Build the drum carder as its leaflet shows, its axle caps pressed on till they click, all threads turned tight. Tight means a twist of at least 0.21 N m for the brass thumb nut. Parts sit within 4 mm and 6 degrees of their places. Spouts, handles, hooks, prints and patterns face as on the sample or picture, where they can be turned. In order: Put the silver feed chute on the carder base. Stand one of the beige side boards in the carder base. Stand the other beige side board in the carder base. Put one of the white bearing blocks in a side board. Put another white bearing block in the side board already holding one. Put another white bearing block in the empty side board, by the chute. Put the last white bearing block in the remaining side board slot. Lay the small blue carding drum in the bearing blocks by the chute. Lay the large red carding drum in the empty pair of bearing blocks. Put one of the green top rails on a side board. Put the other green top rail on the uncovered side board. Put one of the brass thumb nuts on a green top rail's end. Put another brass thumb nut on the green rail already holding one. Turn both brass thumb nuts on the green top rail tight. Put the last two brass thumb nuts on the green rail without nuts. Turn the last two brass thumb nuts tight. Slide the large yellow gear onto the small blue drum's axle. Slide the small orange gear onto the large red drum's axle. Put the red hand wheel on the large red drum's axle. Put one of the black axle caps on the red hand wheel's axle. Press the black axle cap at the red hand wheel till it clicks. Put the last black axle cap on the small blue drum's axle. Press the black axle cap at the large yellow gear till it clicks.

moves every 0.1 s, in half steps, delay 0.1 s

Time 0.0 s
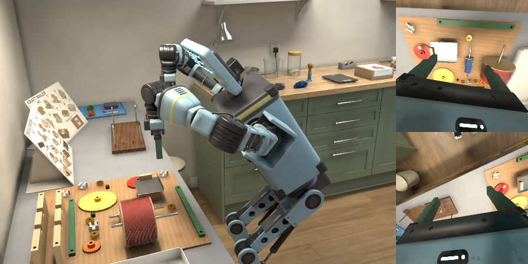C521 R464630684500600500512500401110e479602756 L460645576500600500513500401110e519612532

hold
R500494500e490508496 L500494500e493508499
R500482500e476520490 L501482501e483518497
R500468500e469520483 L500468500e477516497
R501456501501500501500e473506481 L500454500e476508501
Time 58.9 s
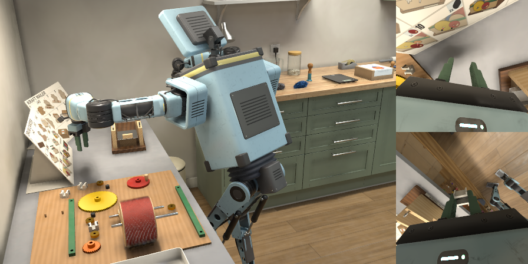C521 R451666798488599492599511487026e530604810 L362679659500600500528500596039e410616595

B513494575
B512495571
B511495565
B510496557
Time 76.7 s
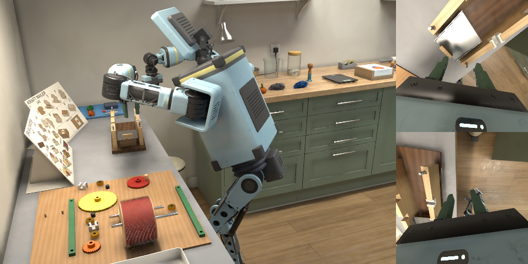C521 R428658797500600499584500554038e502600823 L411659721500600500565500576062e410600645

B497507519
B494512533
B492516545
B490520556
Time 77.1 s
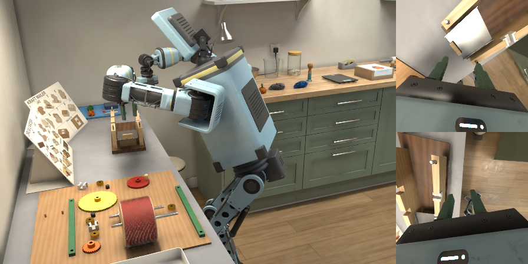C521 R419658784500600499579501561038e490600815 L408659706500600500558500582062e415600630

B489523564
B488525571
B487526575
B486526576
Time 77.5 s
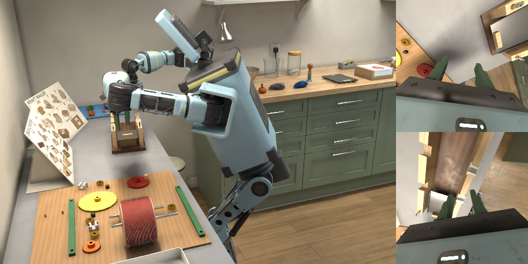C521 R401658742500600499562500578038e466600793 L408659665500600500537500593062e430600596

B486526575
B487525571
B488523565
B490519556
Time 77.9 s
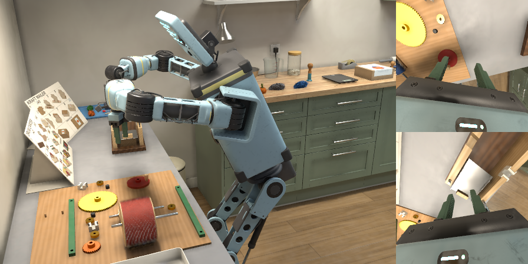C521 R394657707500600500547500588038e446600765 L416659632500600500519500598062e453600565

B492515545
B495511533
B497507520
B499504509
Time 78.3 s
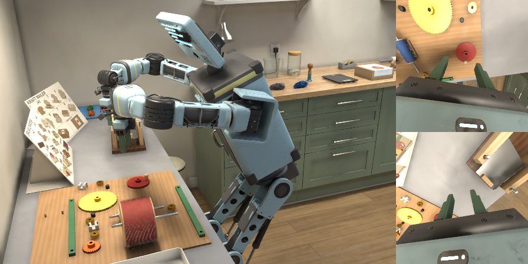C521 R393657687500600500537500593038e439600750 L423659615500600500509500600062e467600552

B501504509
B502508520
B503513535
B503519548
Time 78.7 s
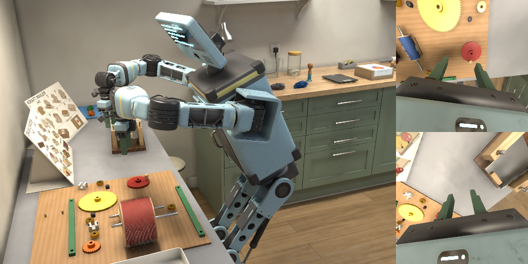C521 R391658676500600499532501595038e433600741 L425659606500600500503500600062e473600545

B503524558
B504527566
B504528572
B504529576
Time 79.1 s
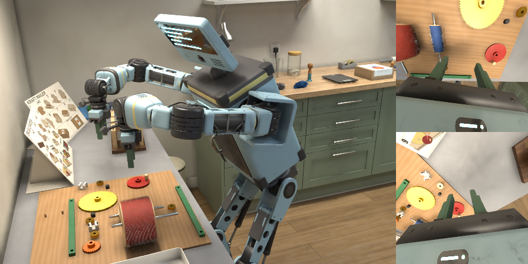C521 R391658636500600499513500599038e420600709 L438659574500600500484500599062e496600523

B504530577
B504529574
B504527569
B504525562
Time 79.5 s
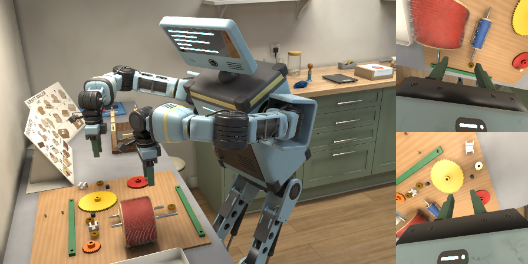C521 R402658587500600500489500599038e412600668 L462659537500600500460500592062e528600505

B503521553
B502516542
B502511530
B501506516
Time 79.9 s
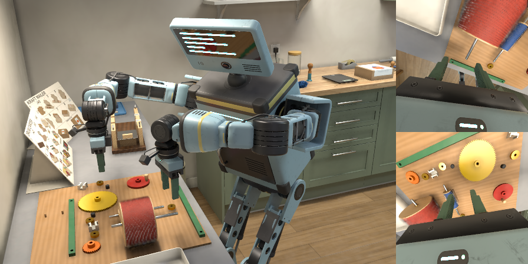C521 R412657565500600500477500597038e412600644 L477659523500600500450500587062e548600497

hold
hold
hold
hold
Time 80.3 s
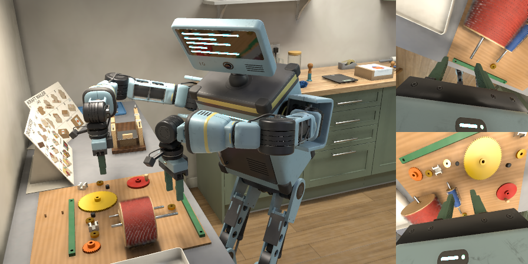C521 R411658565500600500477500597038e412600643 L477659523500600500450500587062e549600497

hold
hold
hold
hold
R493520479500498500500
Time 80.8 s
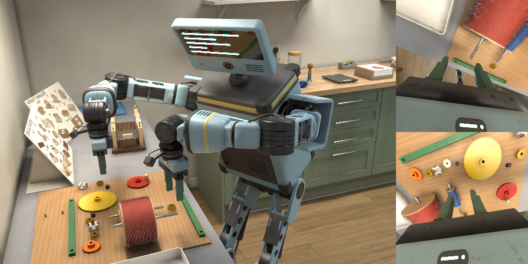C521 R411658565500600500477500597038e412600643 L477659523500600500450500587062e549600497

R488542456500494500500
R482562436500492500500
R479570428500492500500
R479576428500492500500
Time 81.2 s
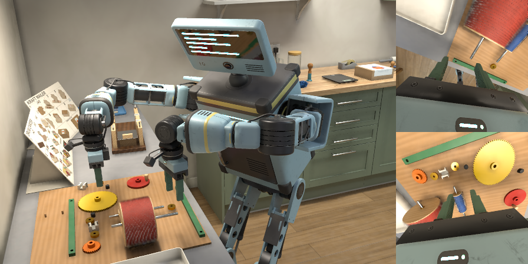C521 R408669553501600500472500596038e414605630 L477659523500600500450500587062e549600497

R479576431499492501500
R483578443499492501500
R489576458499492501500
R492564474
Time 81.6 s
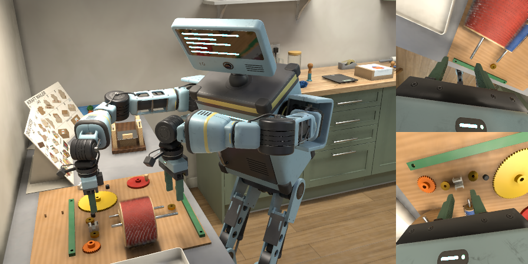C521 R405688540501600500466500594038e418615616 L477659523500600500450500587062e549600497

R494544489
R497524497
R500510500
R500504500
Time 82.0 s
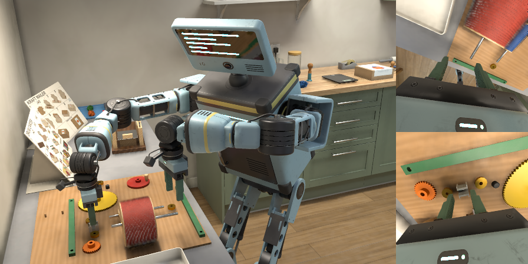C521 R404692539501600499466501594038e419619614 L477659523500600500450500587062e549600497

hold
hold
hold
R499508504
R497516506
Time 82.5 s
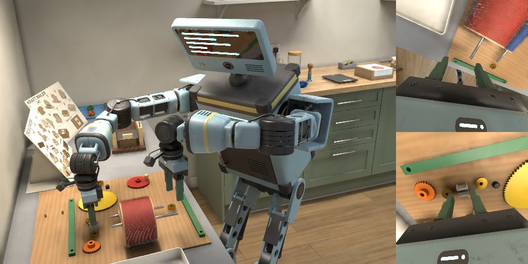C521 R404693539500600499466501594038e419619614 L477659523500600500450500587062e549600497

R497520506
R499520501
R500522500
R500522500
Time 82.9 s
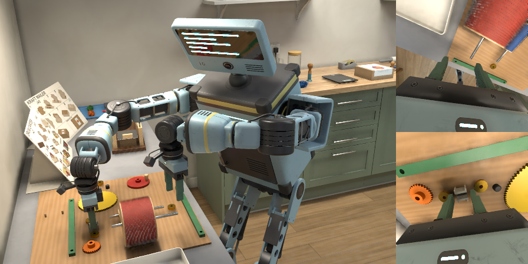C521 R404698540500600499466501594038e419622614 L477659523500600500450500587062e549600497

R500518500
R500516500
hold
hold
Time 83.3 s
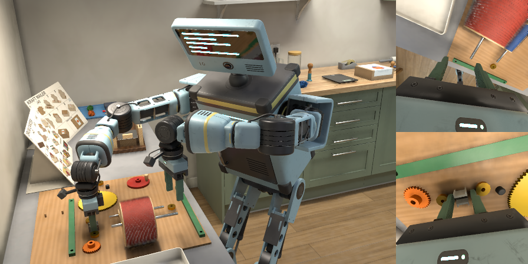C521 R404701540500600499466501594038e419624613 L477659523500600500450500587062e549600497

R500500500
hold
R500500500500500500462
hold
hold
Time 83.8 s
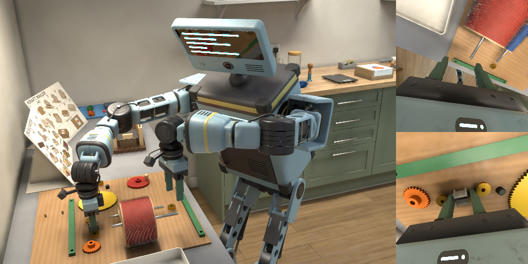C521 R404701540500600499466501594026e419624613 L477659523500600500450500587062e549600497

hold
R500498500
R500486500
R500470503500502500500
R496456510501508499500e494468511
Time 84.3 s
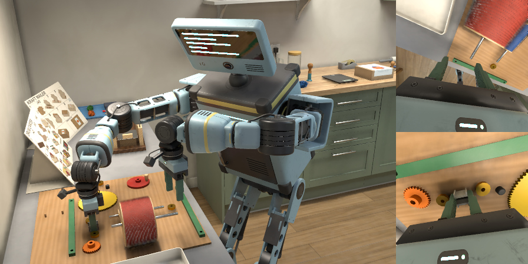C521 R404699540500600499466501594026e419622614 L477659523500600500450500587062e549600497

R490448521503516500500
R481446541503528500500
R476450561506536500500
R470456575506538500500
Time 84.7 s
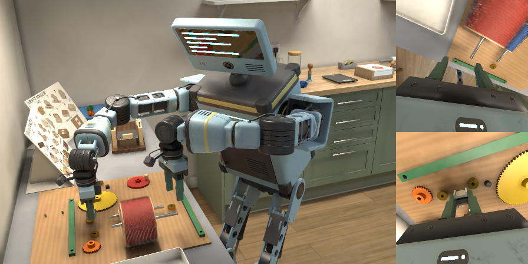C521 R400687548500600501485499599026e416614622 L477659523500600500450500587062e549600497

R467464580506536500500
R464470583506538500500
R463472585506538500500
R464474586506538500500
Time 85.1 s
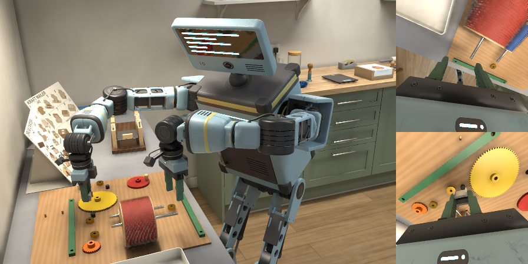C521 R394680564501600505509495599026e412610637 L477659523500600500450500587062e549600497

R464474586506538500500
R466474585506538503500
R464474583506538503500
R463474585506536503500e501488558
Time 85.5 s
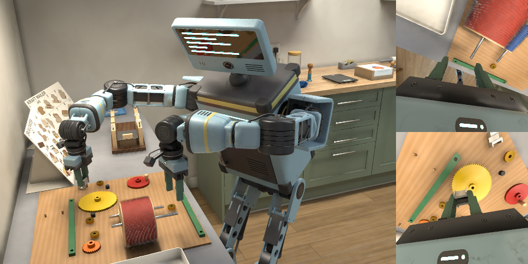C521 R385674584501600508540492591026e411608652 L477659523500600500450500587062e549600497

R464472586506536503500e504486558
R466472585506538503500
R464474583506538503500
R468478573506532503500
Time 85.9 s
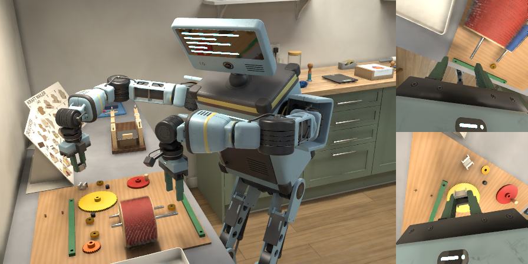C521 R377668602502599512564490576026e412606664 L477659523500600500450500587062e549600497

R476482555506524503500
R487490530503514503500
hold
R500500500
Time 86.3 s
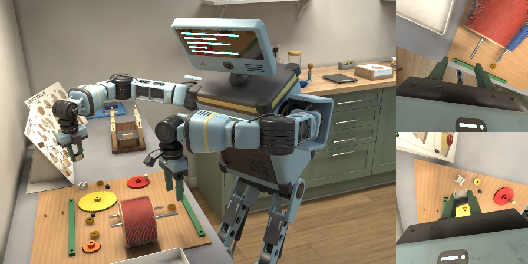C521 R373666610502599513573489568026e413607669 L477659523500600500450500587062e549600497

hold
B500500499
B499497494
B497491484
B496484472
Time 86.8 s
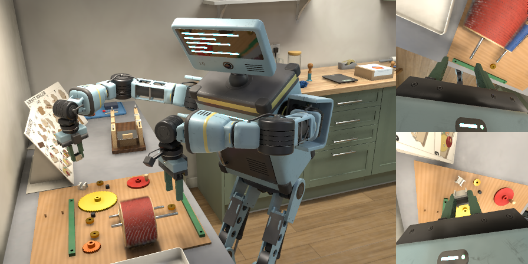C521 R373665614502599514574489566026e413607673 L474659525500600500452500588062e546600498

B494478460
B492474451
B490470444
B489467439
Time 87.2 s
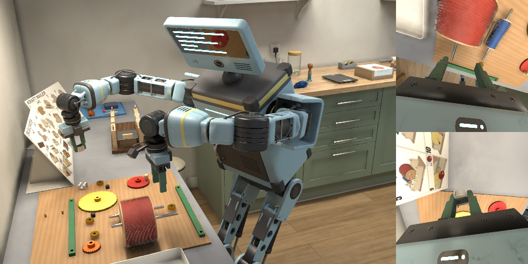C521 R368666644504599513581489557026e416607701 L458659543500600500462500593062e523600510

B489466436
B489465435
B489466436
B489468440
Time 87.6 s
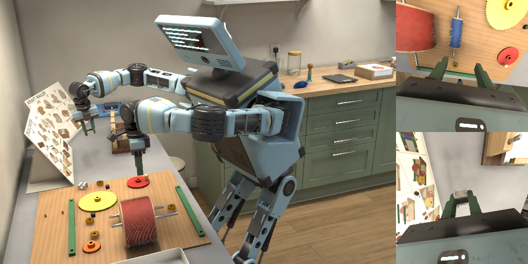C521 R369666698506599512592489539026e426607739 L436659580500600500483500599062e495600531

B490472446
B492476454
B494481463
R500498497501500499500 B496486474
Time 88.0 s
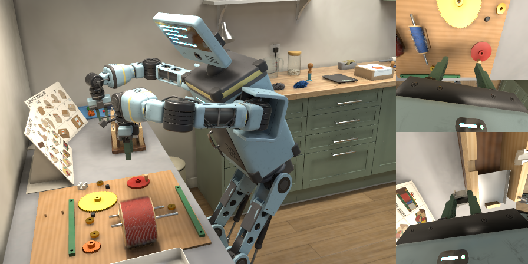C521 R375666730508599511596490526026e439607766 L427659605500600500496500600062e477600549

B498493486
hold
hold
hold
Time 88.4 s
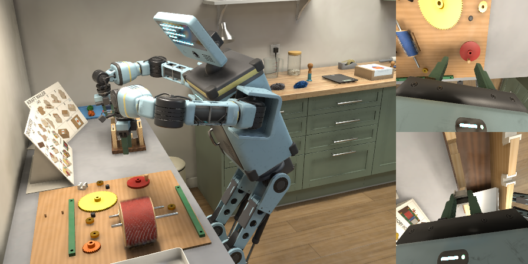C521 R378665738509599511597489523026e441606770 L425659611500600500500500600062e474600553

hold
hold
hold
hold
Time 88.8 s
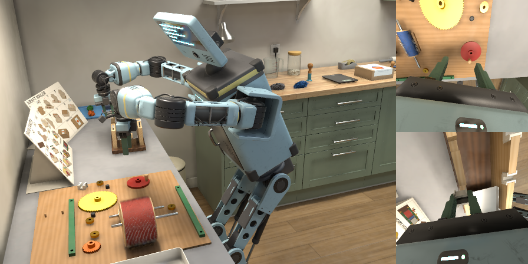C521 R378666739509599511597489523026e441606770 L425659611500600500500500600062e474600553

hold
R504510504
R510518507
R508522506
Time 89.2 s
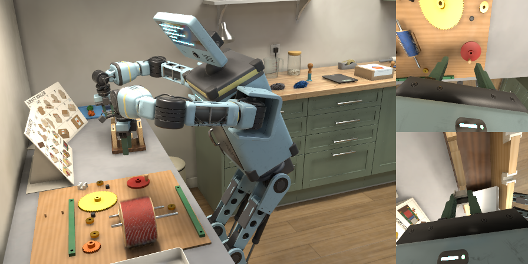C521 R379667739509599511597489523026e442607771 L425659611500600500500500600062e474600553

R503518503
R501514501
R500508500
hold
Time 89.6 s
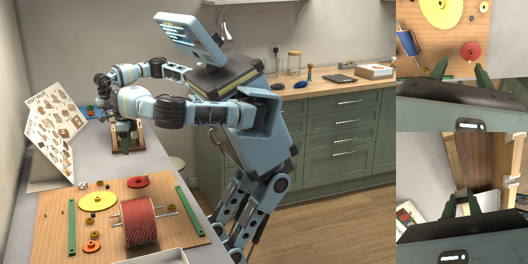C521 R379671740509599511597489523026e442608771 L425659611500600500500500600062e474600553

hold
hold
R500504500
R501508499497500500500
R501510499
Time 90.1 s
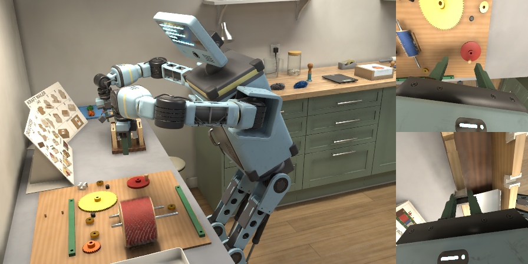C521 R379671739509599510597489523026e442609771 L425659611500600500500500600062e474600553

R500508500
R500506500
R501504499
R503502497
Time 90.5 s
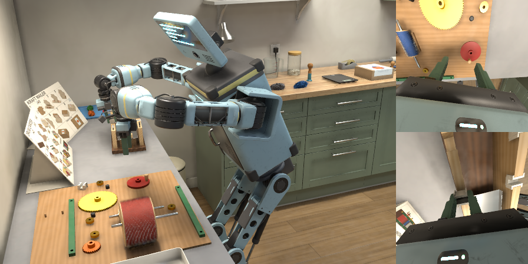C521 R380673739509599510597489523026e442609771 L425659611500600500500500600062e474600553

hold
R504502499
hold
R501502499499500501500
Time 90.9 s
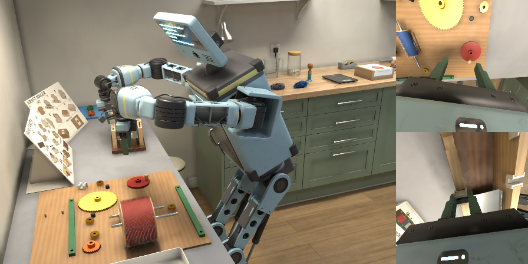C521 R380673739509599510597489523026e443609772 L425659611500600500500500600062e474600553

R500504500497500503500
R500506500491502506500
R499508501489502508500
R499506501493500507500
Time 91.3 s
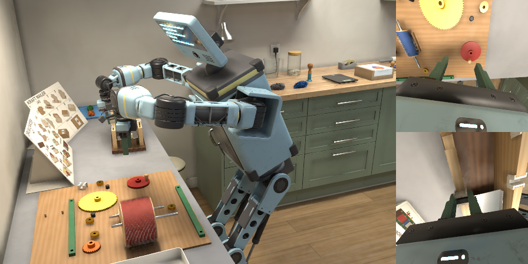C521 R380674739506600506597493522026e445610774 L425659611500600500500500600062e474600553

R500502500497500503500
hold
hold
R499508501496500504500
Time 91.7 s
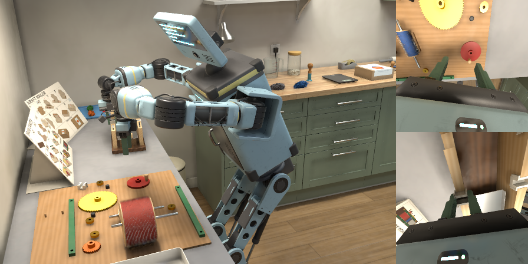C521 R380675739504600503597496522026e446611775 L425659611500600500500500600062e474600553

R497516500491500508500
R499520501491500506500
R500520500
R500514500
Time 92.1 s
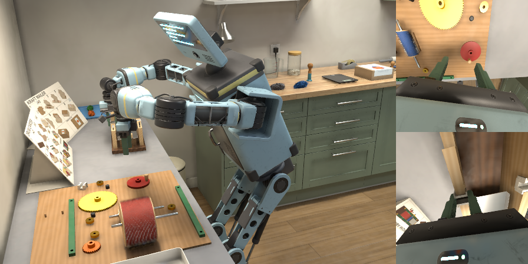C521 R380678739500600498597500522026e447612777 L425659611500600500500500600062e474600553

hold
hold
R500502500500500500512
hold
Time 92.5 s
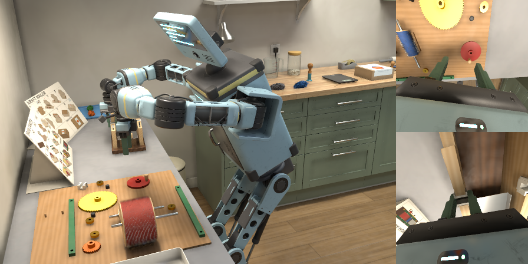C521 R380679739500600498597500522033e447613777 L425659611500600500500500600062e474600553

hold
hold
R500496500
R500480500
R500458500
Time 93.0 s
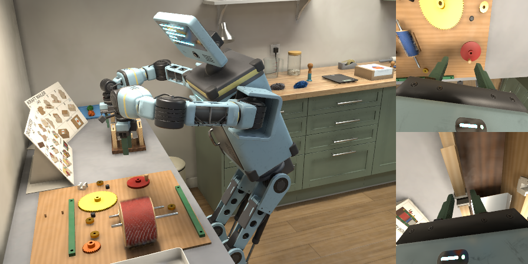C521 R380678739500600498597500522038e448612777 L425659611500600500500500600062e474600553

R499442496500494500500
R497436483500488500500
R493436453500478500500e479474479
R488440425501470501500e468468462
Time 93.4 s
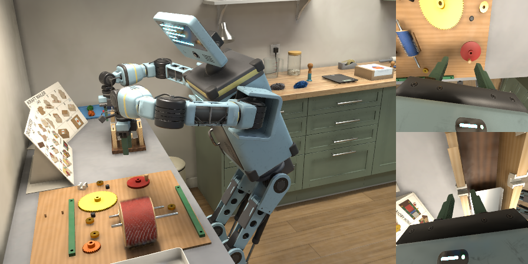C521 R379664735500600498595501531038e446609775 L425659611500600500500500600062e474600553

R486448407501468501500e459466450
R486460401501468499500
R487466398500470500500
R485472394500470500500
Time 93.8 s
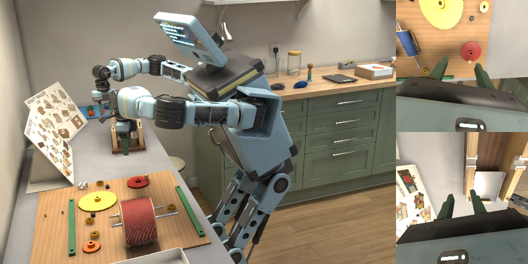C521 R376655714500600499585501553038e437602763 L424659611500600500500500600062e474600553

R485488394500468500500
R484504395500468500500
R482524399500468500500
R482540402500468500500
